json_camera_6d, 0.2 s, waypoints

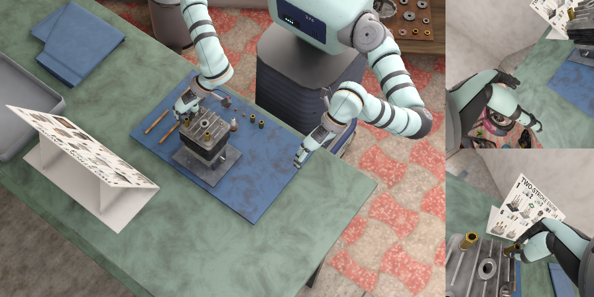R -103 -82 1735, -1 49 87, -93 32 -19, 2, tips 12 29 105, 13 50 105, 6 37 58. L 232 14 1626, 2 48 88, 75 -59 31, 81, tips 13 7 104, 17 -86 105, 3 -86 105. Base. Camera 1719, -2 -48 -87
{"right": {"position": [-0.103, -0.082, 1.735], "rotation": [0.372, 0.810, -0.453, -0.928, 0.321, -0.186], "gripper": 0.002, "thumb": [0.012, 0.029, 0.105], "index": [0.013, 0.050, 0.105], "middle": [0.006, 0.037, 0.058]}, "left": {"position": [0.232, 0.014, 1.626], "rotation": [-0.661, -0.652, 0.371, 0.750, -0.585, 0.308], "gripper": 0.081, "thumb": [0.013, 0.007, 0.104], "index": [0.017, -0.086, 0.105], "middle": [0.003, -0.086, 0.105]}, "base": [0.000, 0.000, 0.000]}

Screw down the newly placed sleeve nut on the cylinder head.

{"right": {"position": [-0.103, -0.082, 1.735], "rotation": [0.371, 0.810, -0.453, -0.928, 0.321, -0.186], "gripper": 0.000, "thumb": [0.014, 0.029, 0.104], "index": [0.014, 0.051, 0.104], "middle": [0.006, 0.037, 0.057]}, "left": {"position": [0.232, 0.014, 1.626], "rotation": [-0.661, -0.652, 0.372, 0.750, -0.585, 0.308], "gripper": 0.080, "thumb": [0.013, 0.008, 0.104], "index": [0.017, -0.086, 0.105], "middle": [0.003, -0.086, 0.105]}, "base": [0.000, 0.000, 0.000]}
